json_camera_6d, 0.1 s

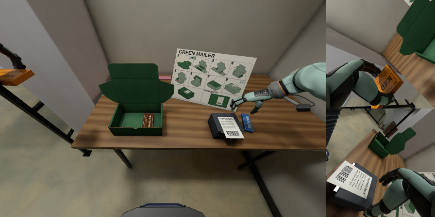R 347 7 475, 2 63 78, -94 -24 23, 65, tips 13 0 105, 18 78 106, 3 78 105. L -394 -84 276, -16 67 73, -3 73 -68, 49, tips 13 -9 104, 17 -71 105, 3 -72 105. Base. Head 0 34. Camera 1279, 0 -68 -73
{"right": {"position": [0.347, 0.007, 0.475], "rotation": [-0.331, 0.737, -0.589, -0.943, -0.244, 0.226], "gripper": 0.065, "thumb": [0.013, 0.000, 0.105], "index": [0.018, 0.078, 0.106], "middle": [0.003, 0.078, 0.105]}, "left": {"position": [-0.394, -0.084, 0.276], "rotation": [0.987, 0.128, 0.094, -0.030, 0.733, -0.679], "gripper": 0.049, "thumb": [0.013, -0.009, 0.104], "index": [0.017, -0.071, 0.105], "middle": [0.003, -0.072, 0.105]}, "base": [0.000, 0.000, 0.000], "head": [-0.002, 0.595]}

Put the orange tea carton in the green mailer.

{"right": {"position": [0.396, 0.006, 0.495], "rotation": [-0.327, 0.738, -0.590, -0.945, -0.240, 0.223], "gripper": 0.059, "thumb": [0.013, 0.004, 0.105], "index": [0.018, 0.076, 0.106], "middle": [0.003, 0.076, 0.105]}, "left": {"position": [-0.353, -0.072, 0.307], "rotation": [0.961, 0.273, -0.039, -0.230, 0.714, -0.662], "gripper": 0.035, "thumb": [0.014, -0.028, 0.101], "index": [0.017, -0.058, 0.104], "middle": [0.003, -0.065, 0.104]}, "base": [0.000, 0.000, 0.000], "head": [-0.001, 0.595]}
